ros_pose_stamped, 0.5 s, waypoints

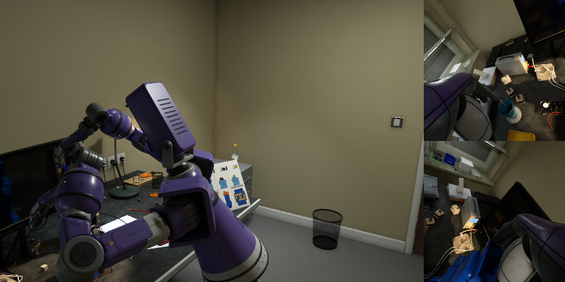R 514 -190 492, 0 -3 -100, 97 25 0, 86, tips 15 -3 124, 23 98 125, 6 97 126, -10 41 61. L 430 172 422, 0 0 -100, -100 0 0, 96, tips 15 12 123, 21 -106 124, 4 -106 125, -13 -107 122. Base. Camera -3 1135 908, -2 -97 -23, -100 2 1
right_pose: {position: {x: 0.5138, y: -0.1903, z: 0.4917}, orientation: {x: 0.614, y: 0.789, z: -0.012, w: 0.012}}
right_gripper: {position: 0.0855}
right_thumb: {thumb_x: 0.0151, thumb_y: -0.0027, thumb_z: 0.1241}
right_index: {index_x: 0.0233, index_y: 0.0984, index_z: 0.1254}
right_middle: {middle_x: 0.0059, middle_y: 0.0973, middle_z: 0.1259}
right_ring: {ring_x: -0.0100, ring_y: 0.0406, ring_z: 0.0612}
left_pose: {position: {x: 0.4303, y: 0.1724, z: 0.4225}, orientation: {x: -0.707, y: 0.707, z: 0.000, w: 0.000}}
left_gripper: {position: 0.0960}
left_thumb: {thumb_x: 0.0151, thumb_y: 0.0120, thumb_z: 0.1231}
left_index: {index_x: 0.0211, index_y: -0.1057, index_z: 0.1242}
left_middle: {middle_x: 0.0040, middle_y: -0.1062, middle_z: 0.1253}
left_ring: {ring_x: -0.0125, ring_y: -0.1069, ring_z: 0.1215}
base: {forward: 0.0000, left: 0.0000, turn_left: 0.000}

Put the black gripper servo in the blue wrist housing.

right_pose: {position: {x: 0.5134, y: -0.1912, z: 0.4978}, orientation: {x: 0.614, y: 0.789, z: -0.012, w: 0.012}}
right_gripper: {position: 0.0805}
right_thumb: {thumb_x: 0.0151, thumb_y: -0.0017, thumb_z: 0.1241}
right_index: {index_x: 0.0232, index_y: 0.0941, index_z: 0.1254}
right_middle: {middle_x: 0.0059, middle_y: 0.0943, middle_z: 0.1249}
right_ring: {ring_x: -0.0097, ring_y: 0.0399, ring_z: 0.0660}
left_pose: {position: {x: 0.4303, y: 0.1724, z: 0.4227}, orientation: {x: -0.707, y: 0.707, z: 0.000, w: 0.000}}
base: {forward: -0.0001, left: 0.0001, turn_left: 0.000}
